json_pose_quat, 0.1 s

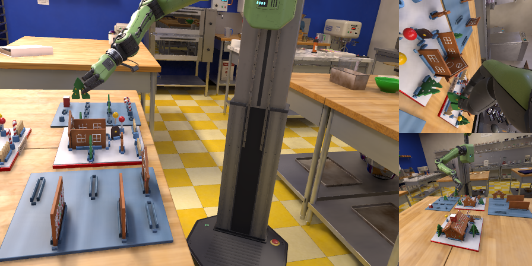R 431 -548 160, 26 -69 -67, 92 38 -4, 0, tips 16 36 124, 17 52 126, 6 45 62, -10 43 56. Base. Camera 1398 145 471, -90 -25 -36, -30 95 8
{"arm": {"position": [0.431, -0.548, 0.160], "rotation": [0.325, 0.503, 0.764, -0.240], "gripper": 0.000, "thumb": [0.016, 0.036, 0.124], "index": [0.017, 0.052, 0.126], "middle": [0.006, 0.045, 0.062], "ring": [-0.010, 0.043, 0.056]}, "base": [0.000, 0.000, 0.000]}

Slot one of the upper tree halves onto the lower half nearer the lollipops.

{"arm": {"position": [0.441, -0.541, 0.137], "rotation": [0.356, 0.462, 0.787, -0.201], "thumb": [0.019, 0.047, 0.120], "index": [0.019, 0.042, 0.121]}}
